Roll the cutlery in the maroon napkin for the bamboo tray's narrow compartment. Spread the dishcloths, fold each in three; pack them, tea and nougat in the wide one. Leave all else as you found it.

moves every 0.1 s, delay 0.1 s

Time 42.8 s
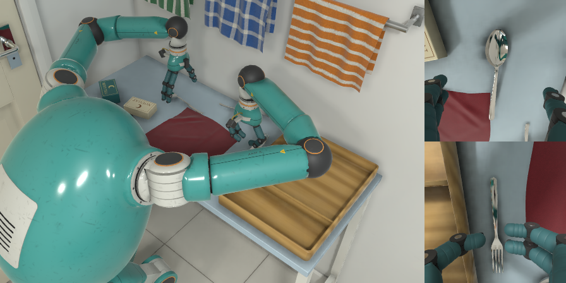C543 R524724495500600500424500565022t500480630i512519630m488519630e556674427 L470725564500600500562500578126t500576646i512427647m488426647e398678579

Lt500487500i500512500m500512500
L501502500
L501503500500501501500t500490499i500510499m500510499
L500504500501502501500t500493499i500509499m500510499
L500504500t500494500i500510500m500511500
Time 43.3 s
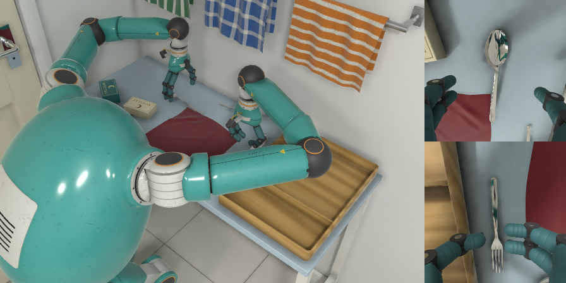C543 R524724495500600500424500565022t500480630i512519630m488519630e556674427 L470726564499600500564501577104t500562646i512440647m488440647e399679579

L500504500500501500500t500494500i500511500m500511500
L500504500500501501500t500494500i500512499m500512498
L500504500501501501500t500492500i500511495m500511494
L500504500501500501500t500492500i500512490m500512489
L500505500t500491499i500513485m500513486
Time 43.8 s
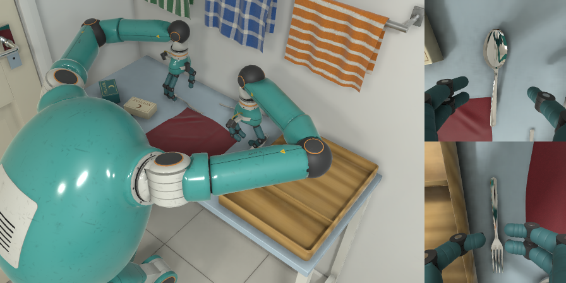C543 R524724495500600500424500565022t500480630i512519630m488519630e556674427 L470728565498600502565500576076t500552646i512458644m488459643e399679578

L500505500501500501500t500491496i500511489m500511490
L500504500t500491492i500510494m500510495
L500504500t500491488i500510498m500509498
L500505500501500501500t500489488i500512499m500511499
L500505500t500490491i500506499m500506499
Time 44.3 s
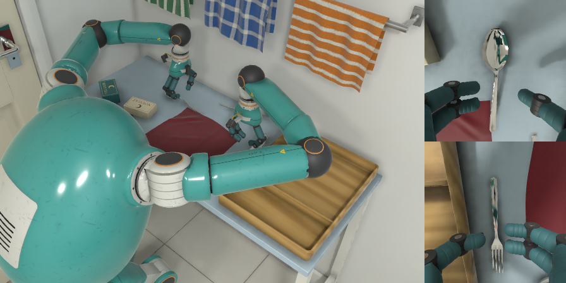C543 R524724495500600500424500565022t500480630i512519630m488519630e556674427 L470730565496600503565500576044t500536636i512475631m488476631e400680578

L500504500t500492496i500505500m500505500
L500505500500500501500t500494499i500503500m500503500
L500505500t500495500
L500504500501500501500t500493500
L500503500t500494500
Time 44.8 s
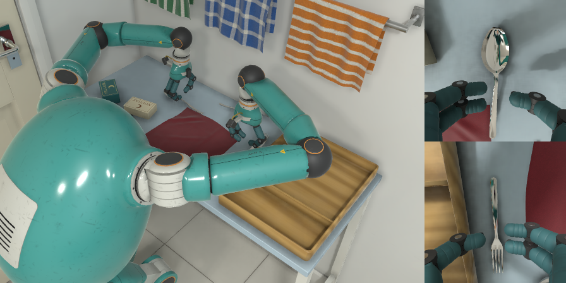C543 R524724495500600500424500565022t500480630i512519630m488519630e556674427 L470733565495600504565501576026t500525629i512483631m488482631e401682578

L500502500t500495500
L500501500t500500499i500501500m500501500
Lt500498499i500503499m500503499
Lt500499500i500501500m500501500
Lt500498501i500499500m500499500
L500500500
L500502500
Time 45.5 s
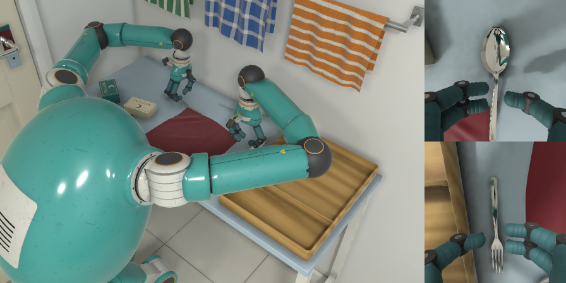C543 R524724495500600500424500565022t500480630i512519630m488519630e556674427 L470734565494600504565501576018t500519629i512484630m488484630e401682578

L500504500
L500506500499500501500
L500507500
L499508500499500500500
L499507500499500500500
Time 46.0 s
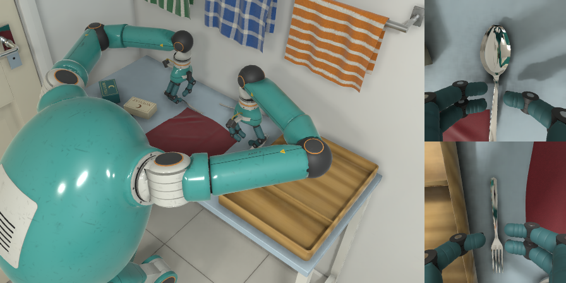C543 R524724495500600500424500565022t500480630i512519630m488519630e556674427 L470736565493600503565502576019t500518630i512483631m488483630e402683578

L500505500499500501500
L500503500
hold
hold
L500500500
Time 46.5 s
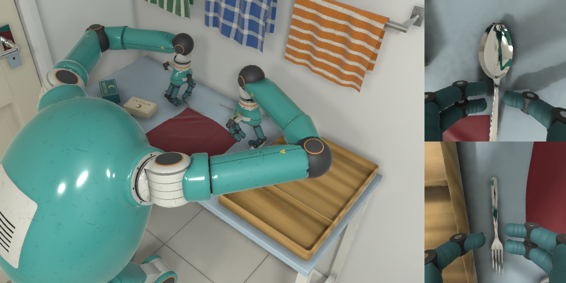C543 R524724495500600500424500565022t500480630i512519630m488519630e556674427 L470739565492600502565503576019t500518630i512483631m488483630e402684578

hold
Lt500496500i500504500m500504500
Lt500495500i500505500m500505500
Li500505500
Lt500496500i500505500m500505500
Lt500497500i500505500m500505500
Lt500497500i500505500m500505500
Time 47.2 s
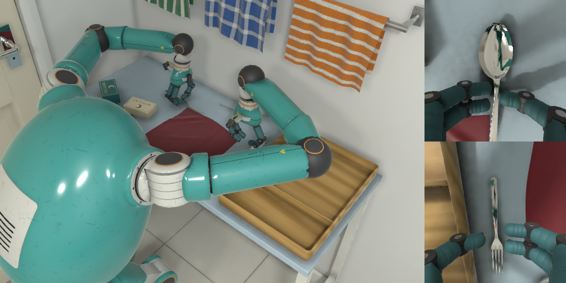C543 R524724495500600500424500565022t500480630i512519630m488519630e556674427 L470739565493600502565503576009t500513630i512488631m488488630e402684578

Lt500496500i500505500m500505500
Lt500501500i500500499m500502500
Lt500498497i500502498m500502498
Lt500495496i500504497m500504497
Lt500492495i500506497m500505497
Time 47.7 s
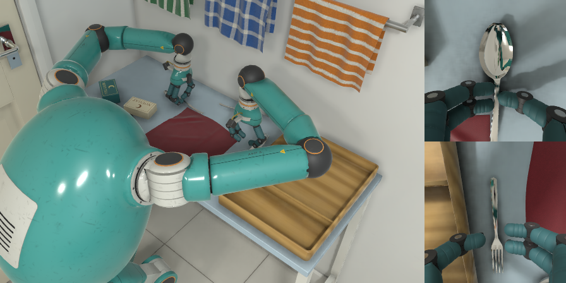C543 R524724495500600500424500565022t500480630i512519630m488519630e556674427 L470739565493600502565503576003t500512629i512492630m488492630e402684578

hold
Li500506497m500505497
Lt500494497
Lt500498500i500504499m500503499
Lt500500501i500502499m500501500
L500500500
L500499500
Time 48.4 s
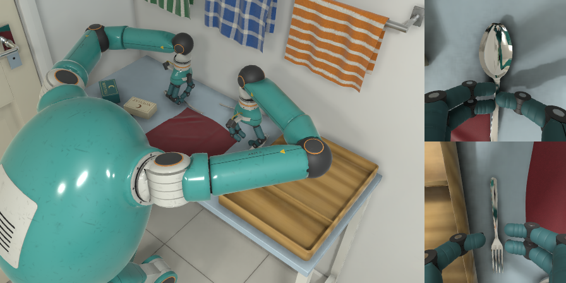C543 R524724495500600500424500565022t500480630i512519630m488519630e556674427 L470738564493600502565503576000t500509628i512493630m488493630e402684578

L500496500
L500494500t500499500i500503499
L500493500
L500493500t500497499m500502499
L500494501
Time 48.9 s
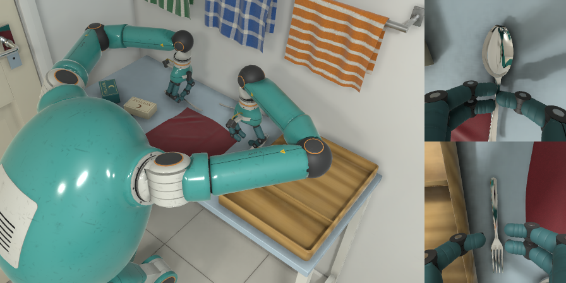C543 R524724495500600500424500565022t500480630i512519630m488519630e556674427 L470736564493600502565503576000t500510629i512494630m488493630e402683578

L500495501t500496498i500503498m500503499
L500495500
hold
L500499500t500498499i500502499m500502500
hold
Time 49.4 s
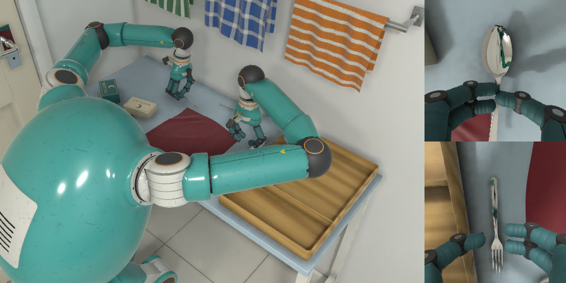C543 R524724495500600500424500565022t500480630i512519630m488519630e556674427 L470733565493600502565503576000t500509629i512494630m488494630e402682578

hold
L501495497501499501500
L502491494501499502500
L504491490502499503500
L505492487502499503500e514490498
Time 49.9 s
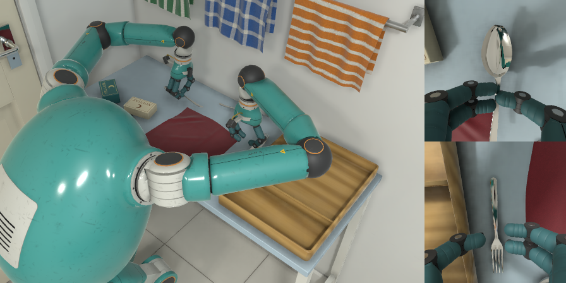C543 R524724495500600500424500565022t500480630i512519630m488519630e556674427 L470731563491599503564504577000t500510630i512494630m488494630e403681578

L505495485e512487498
L505498484e510491498
L505499483500499500500
L506499482
L506500481
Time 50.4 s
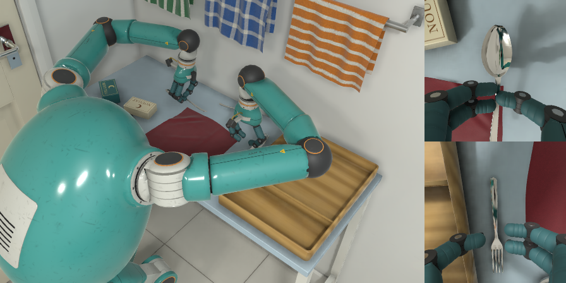C543 R524724495500600500424500565022t500480630i512519630m488519630e556673427 L473729554489599505563503578000t500510630i512494630m488494630e410677577

L506500481
L505499481
L505499480e513494496
L506500480e513490496
L506500480e514492495
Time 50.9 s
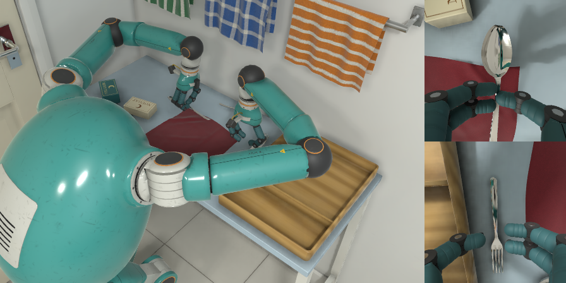C543 R524724495500600500424500565022t500480630i512519630m488519630e556673427 L477729543489599505563503578000t500510630i512494630m488494630e417677575

L506499480500499500500
L506499480
L505500480
L505500480
L505502479
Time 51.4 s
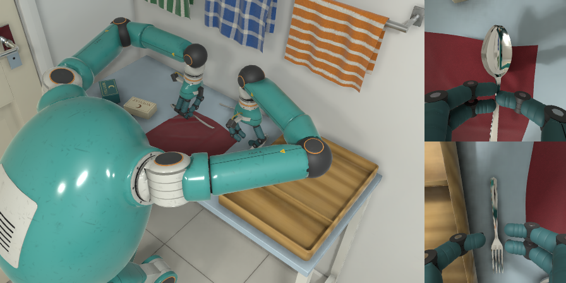C543 R524724495500600500424500565022t500480630i512519630m488519630e556673427 L480729532489599505562503578000t500510630i512494630m488494630e425675572

L505504478
L505505482
L504506487
L502510492
L500513497
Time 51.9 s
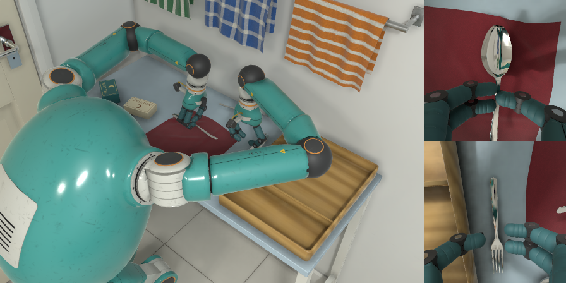C543 R524724495500600500424500565022t500480630i512519630m488519630e556673427 L482731523489599505562503578000t500510630i512494630m488494630e432677569

L500512499
L500509500
L500505500
hold
hold
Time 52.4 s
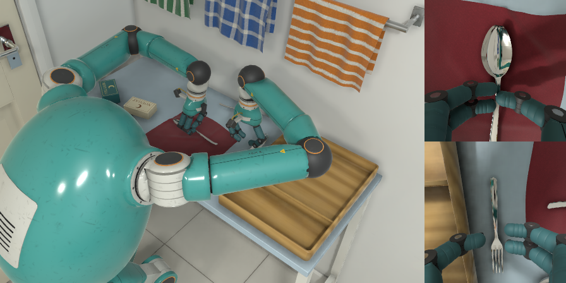C543 R524724495500600500424500565022t500480630i512519630m488519630e556673427 L482736522489599505562503578000t500510630i512494630m488494630e433680569

hold
L500501500499500499500
L500502500499501499500
L499502500499501499500
L499501500499501499500
L500501500499501499500
hold
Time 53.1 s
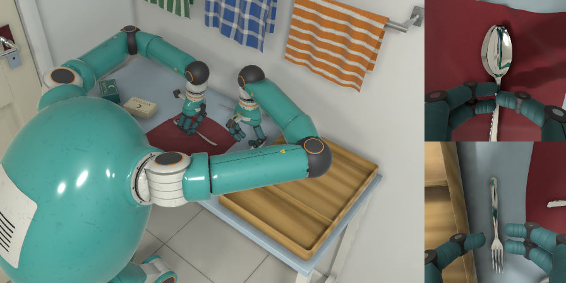C543 R524724495500600500424500565022t500480630i512519630m488519630e556673427 L482737522490599504563503577000t500510630i512494630m488494630e431681569

L500500500
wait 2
Lt500499500i500501500m500501500
Lt500501500i500499500m500499500
Lt500502500i500498500m500498500
Lt500504500i500496500m500496500
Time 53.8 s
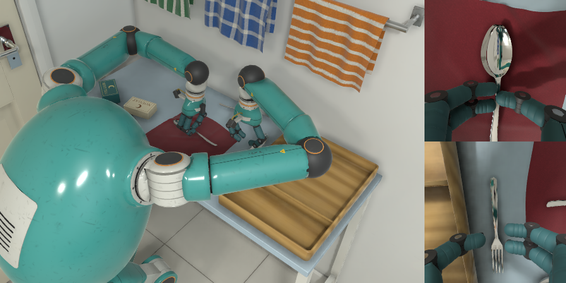C543 R524724495500600500424500565022t500480630i512519630m488519630e556673427 L482737522491600503564503577000t500510630i512494630m488494630e431681569

Lt500505500i500495500m500495500
Lt500510500i500490500m500489500
Lt500507499i500491500m500491500
hold
Lt500501500
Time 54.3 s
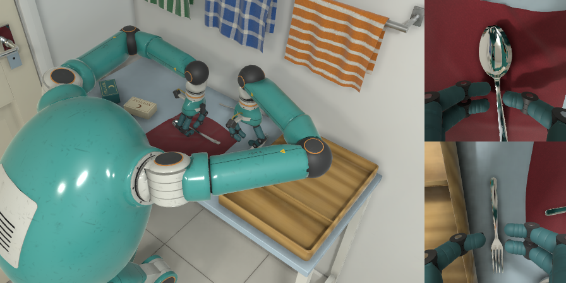C543 R524724495500600500424500565022t500480630i512519630m488519630e556673427 L482737522491600503564503577018t500519630i512485630m488484630e431681569

hold
hold
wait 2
R500501500t500502499i500499500m500499500 L499491501500500498500
R500503501499500499500t500505498i500497499m500497499 L498482502499500497500
R500504503t500502499i500499500m500499500 L496476505499500497500
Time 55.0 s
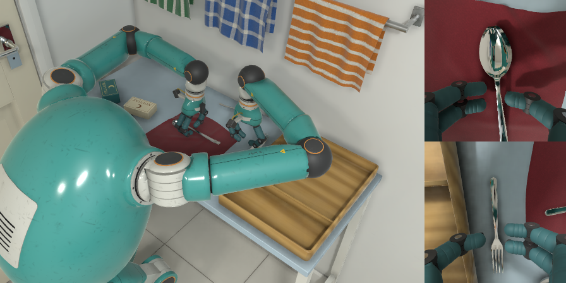C543 R525724495500600500424500565022t500480630i512519630m488519630e556673427 L482736522492600503564503577021t500520630i512482630m488482630e431680570

R501504504499500499500t500505498i500497498m500497498 L492474509499500497500
R501505503499500499500t500498501i500500501m500500501 L487474517499501497500
R501505503499500499500t500501500i500498500m500498500 L483477524499501497500
R501505503499500499500t500503499i500496499m500496499 L480482527499501498500
R501505504499500498500t500499501i500500501m500500501 L478487528499501498500
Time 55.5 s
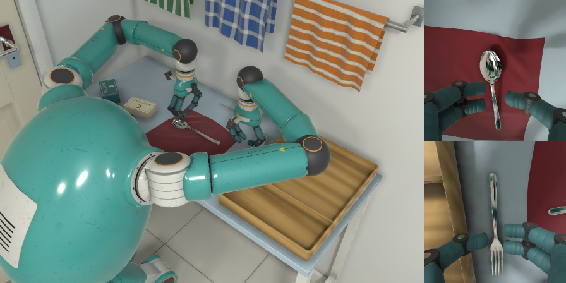C543 R525726496502600498424503565017t500483629i512517630m488517630e556675429 L477722530499600501564500576021t500520630i512482630m488482630e419673574

R500505504499500498500i500501501m500501501 L478492527
R500505503499500499500 L478496526
R501504502499500499500 L480498524e468494503
R501504502499500499500 L481498521
R501503502 L484499517
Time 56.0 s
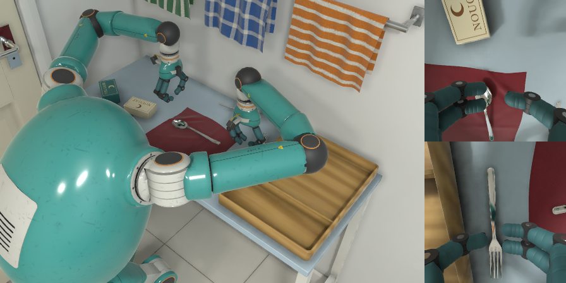C543 R525729498504600496424506565017t500482629i512516631m488516631e555676432 L465718544501600500565500576021t500520630i512482630m488482630e399670578

R501502502 L489500512
R500501501 L495500506
hold
hold
hold
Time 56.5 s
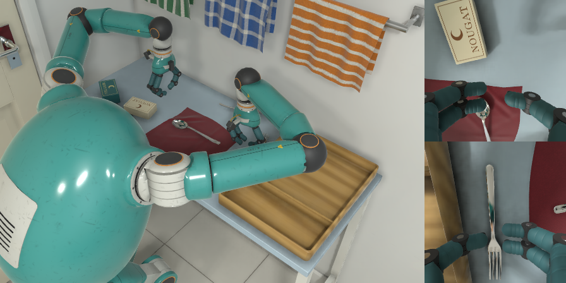C543 R526730499505600496424506565017t500482629i512516631m488516631e555676433 L459718550500600500565500576021t500520630i512482630m488482630e391669578

R500502500500500499500
R501505500501500499500
R501507500503500499500
R501508499504500498500
R500508499504500498500
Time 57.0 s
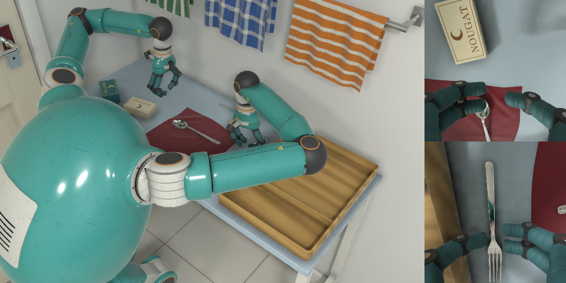C543 R526732499507600499424506565017t500482629i512516631m488516631e555677432 L459718550500600500565500576021t500520630i512482630m488482630e391669578

R500507500503500498500
R500505500502500499500
R501504500502500499500
hold
hold
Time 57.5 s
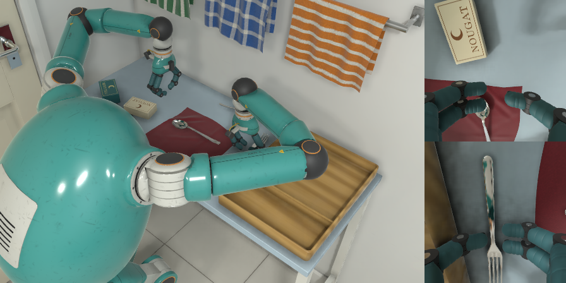C543 R526736499509599503424505565017t500482629i512516631m488516631e556679430 L459718550500600500565500576021t500520630i512482630m488482630e391669578

hold
R500501500
R500502500
R500503500
R500505500
R500505500
R500505500
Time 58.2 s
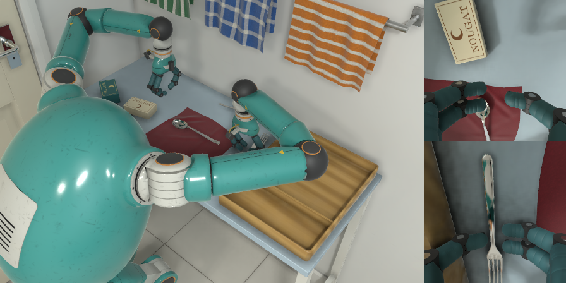C543 R526737499509600503424505565017t500482629i512516631m488516631e556680430 L459718550500600500565500576021t500520630i512482630m488482630e391669578

R500505500
R500500500
hold
hold
hold
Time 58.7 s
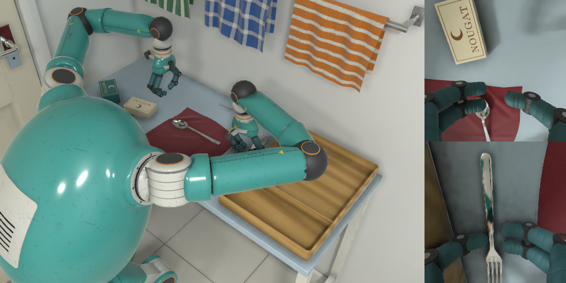C543 R526738499510599503424505565017t500482629i512516631m488516631e556680430 L459718550500600500565500576021t500520630i512482630m488482630e391669578

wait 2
R500500499
R500501499500500501500
R499502500501500501500
R499503501501500501500
R498504502502500502500
R498504502502500503500
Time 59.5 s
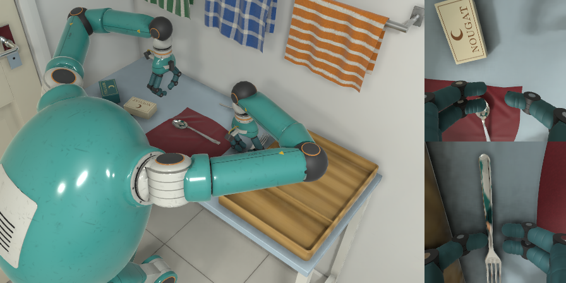C543 R526738499509600504424504565017t500482629i512516631m488516631e556681430 L459718550500600500565500576021t500520630i512482630m488482630e391669578

R498503501502500503500
R500500500500500500500
R502500499500500500500
hold
hold
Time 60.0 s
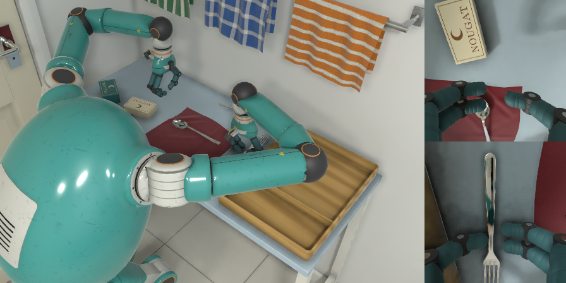C543 R525739500507600505424501565017t500482629i512516631m488516631e556681430 L459718550500600500565500576021t500520630i512482630m488482630e391669578

hold
hold
R500502500502502502500
R499502501502504502500
R498502501502504502500
R498502501503504503500
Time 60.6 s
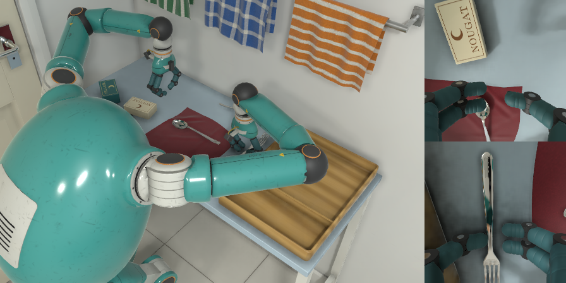C543 R525739500505600507427499568017t500482629i512516631m488516631e556682429 L459718550500600500565500576021t500520630i512482630m488482630e391669578

R499501501503504503500
R500501501502504503500
hold
hold
hold
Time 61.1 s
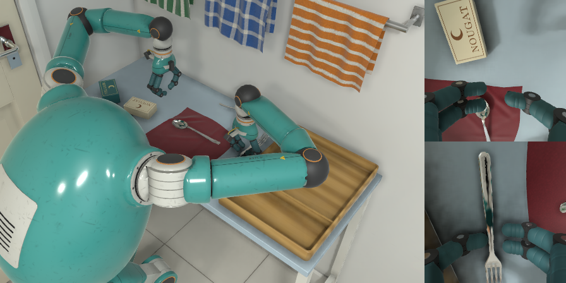C543 R524740501502599510431494572017t500482629i512516631m488516631e556683427 L459718550500600500565500576021t500520630i512482630m488482630e391669578

R499499500t500506500i500495500m500495500
R499498500
Ri500495500m500495500
Rt500504500i500495500m500495500
Rt500503500i500495500m500495500
Rt500498500i500499500m500495500
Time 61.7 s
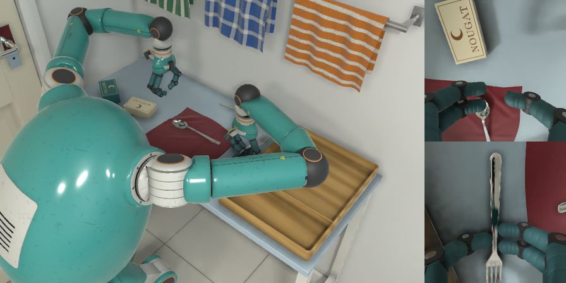C543 R524739501502599510431494572006t500488630i512511631m488511631e556682427 L459718550500600500565500576021t500520630i512482630m488482630e391669578

Rt500500499i500499499m500499499
Rt500503498i500497498m500499499
Rt500504498
Rm500498499
Ri500497499
hold
hold
Rt500503499
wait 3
R499498501
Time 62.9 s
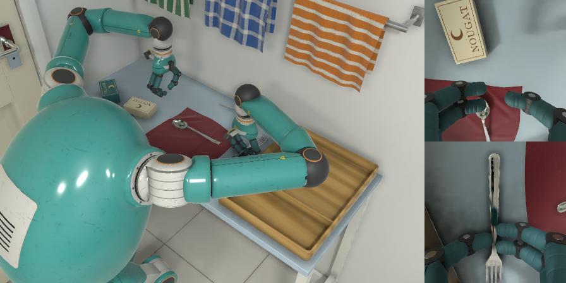C543 R524739501502599510431494572003t500489629i512509631m488508630e556682427 L459718550500600500565500576021t500520630i512482630m488482630e391669578

R499494501
R499492501
R499492501501500500500t500503498i500497498m500497498
R499492501
R500493501t500504498i500496498m500496498
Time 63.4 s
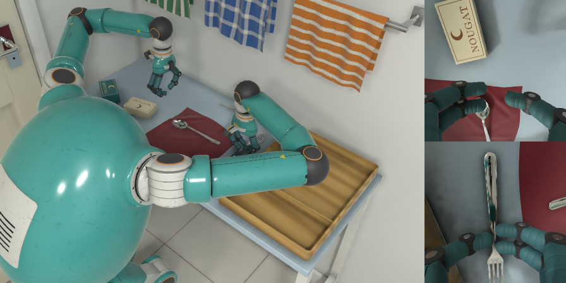C543 R523736501501599511431493572001t500489629i512508630m488507631e556681427 L459718550500600500565500576021t500520630i512482630m488482630e391669578

R500496500
Rt500505497i500495498m500495497
hold
Rt500507497m500494497
R499499501
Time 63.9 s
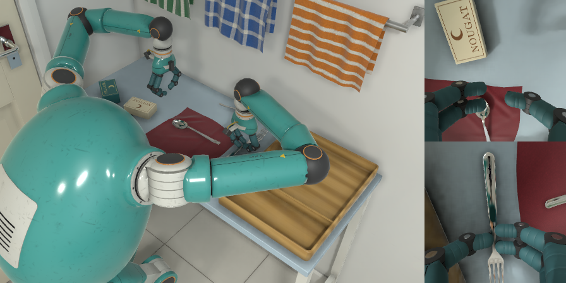C543 R523734501502599511431493572001t500489629i512508630m488507631e556680428 L459718550500600500565500576021t500520630i512482630m488482630e391669578

R496494503499496499500t500507496i500494497m500494496
R491489505498491498500
R486486507498486498500
R484485509498483497500
R484488509498482497500
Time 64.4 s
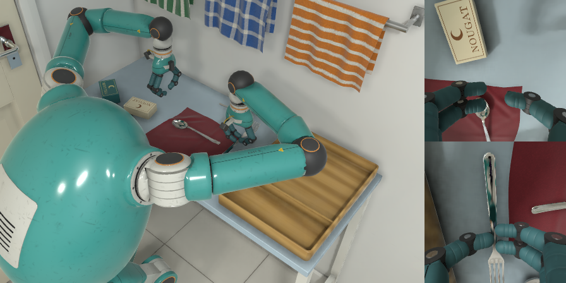C543 R519729504503600509420497560001t500490630i512508631m488507631e555679433 L459718550500600500565500576021t500520630i512482630m488482630e391669578

R484494508499482499500
R484497508499482500500
R484497508500481500500
R485497507500481500500
R485497506500481500500
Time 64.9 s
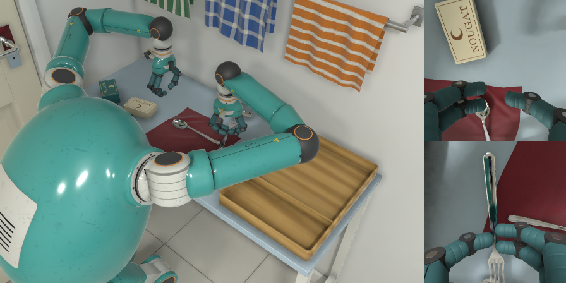C543 R510726508502600508404500528001t500490630i512508631m488507631e552677442 L459718550500600500565500576021t500520630i512482630m488482630e391669578

R486498506500481500500e494497513
R486498507499482500500e495497512
R486499507499482500500e495500512
R485499506500481500500e495500511
R486499506500481500500
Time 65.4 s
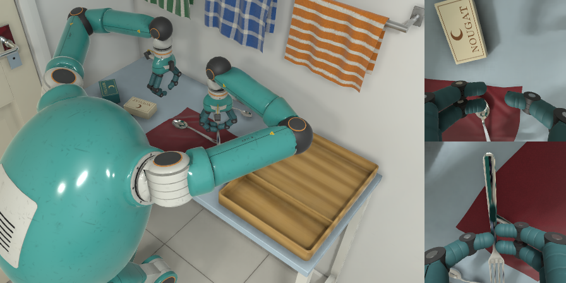C543 R502725512500600507400501493001t500490630i512508631m488507631e550677449 L459718550500600500565500576021t500520630i512482630m488482630e391669578

R486499506500482501500
R486500506499482501500
R486500506500482501500
R486501506500482501500
R486502507500481501500
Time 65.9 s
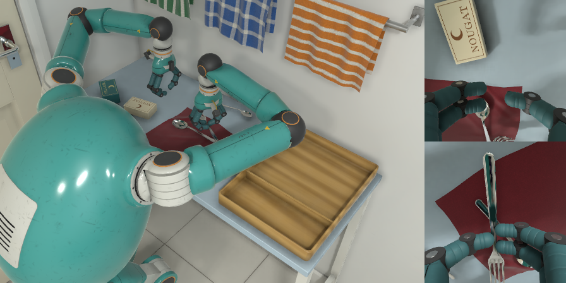C543 R494725515497600506409499458001t500490630i512508631m488507631e546677456 L459718550500600500565500576021t500520630i512482630m488482630e391669578

R486504507500481502500
R487505506501482502500
R488506505501483502500
R489505505500485502500
R491504504500489501500
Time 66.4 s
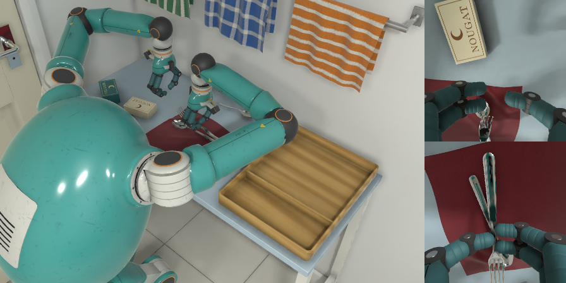C543 R486728518492600504429497430001t500490630i512508631m488507631e543680461 L459718550500600500565500576021t500520630i512482630m488482630e391669578

R494503503500492501500
R497502501
R499500500500499500500
R500500500
Rm500493495
hold
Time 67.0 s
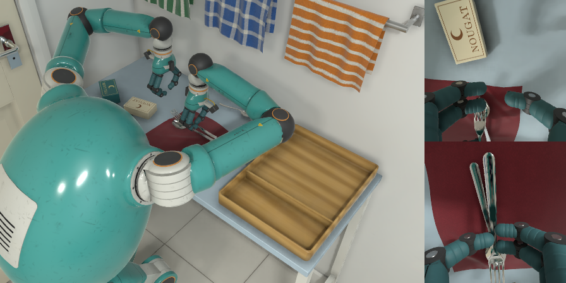C543 R484729519491600503436496423001t500490630i512508631m488507631e541681463 L459718550500600500565500576021t500520630i512482630m488482630e391669578

R501503500
R501507500500499500500
R501509500
R501509500500499500500
R501508499501499500500
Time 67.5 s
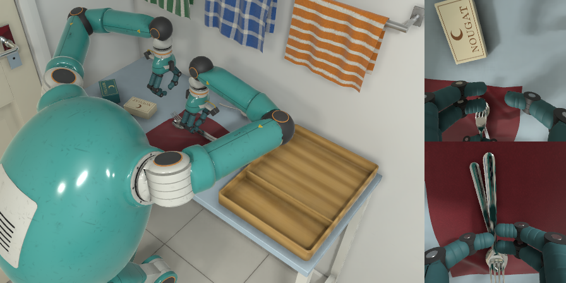C543 R485732519491600503437496422001t500490630i512508631m488507631e541683463 L459718550500600500565500576021t500520630i512482630m488482630e391669578

R501508499501499500500
R501505500
hold
hold
Rt500505496i500496498m500494496
Rt500502499i500499499m500498499
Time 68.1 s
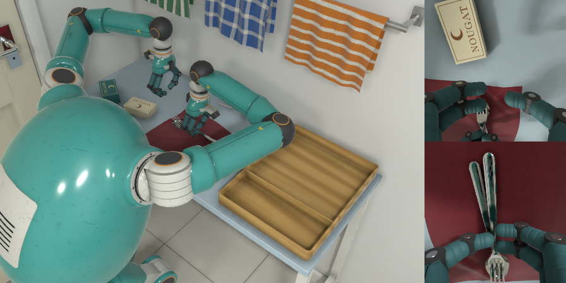C543 R485735519491600503438497421001t500490630i512508631m488507631e542685462 L459718550500600500565500576021t500520630i512482630m488482630e391669578

Rt500499500i500501500m500501500
Rt500498500i500502500m500503500
Rt500496500i500504500m500504500
Rt500494500i500506500m500507500
Rt500492500i500509500m500509500
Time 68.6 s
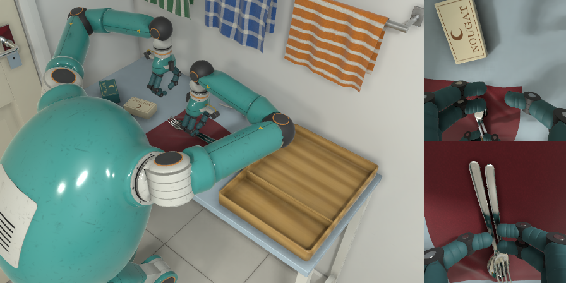C543 R485734519491600503438497421006t500487630i512511631m488510631e542685462 L459718550500600500565500576021t500520630i512482630m488482630e391669578

hold
hold
Rt500499500
hold
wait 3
R501494500499500499500
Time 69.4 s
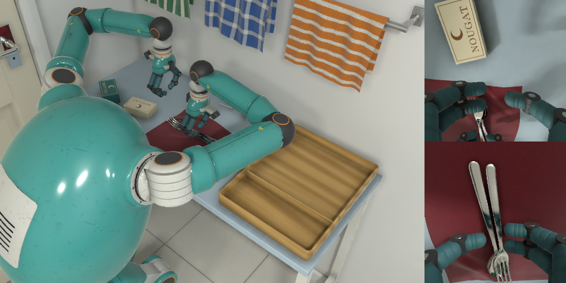C543 R485734519491600503438497421021t500480630i512519631m488518631e542685462 L459718550500600500565500576021t500520630i512482630m488482630e391669578

R502488500498500498500
R503484500498500498500
R505484499498501498500
R509485499498501498500
R514487500498501499500
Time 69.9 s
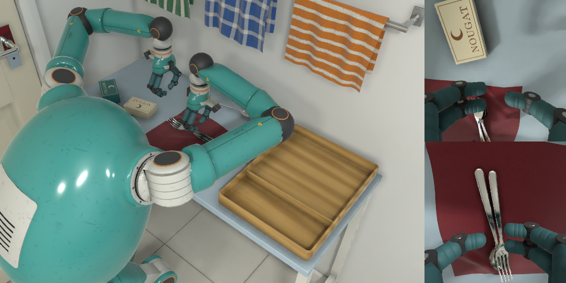C543 R486728519494600501438497422021t500480630i512519631m488518631e541680464 L459718550500600500565500576021t500520630i512482630m488482630e391669578

R518488501498501499500
R521490501498501499500
R522492501498501499500
R522495501498501499500
R518498501
